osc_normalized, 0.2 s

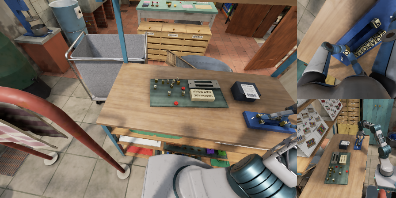R 417 -506 68, 1 0 -100, 100 0 1, 13, tips 0 -16 157, 127 0 136, 0 17 157, -128 0 134. Base. Camera 14 174 651, 60 9 -79, 15 -99 0

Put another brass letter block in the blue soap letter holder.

[0.003, -0.002, -0.023, 0.000, 0.000, 0.000, 1.00, 0.000, 0.000, 0.000, 0.000, 0.000, 0.000, 0.000, 0.000, 0.000, 0.000, 0.000, 0.000, 0.000, 0.000, 0.000]
